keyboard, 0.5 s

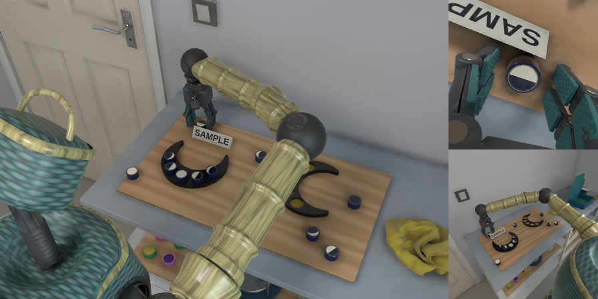R -117 1050 1239, 1 100 0, -93 1 37, 60. Camera 1090, -3 69 72, 100 4 0

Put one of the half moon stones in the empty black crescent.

> a1 f3 x28
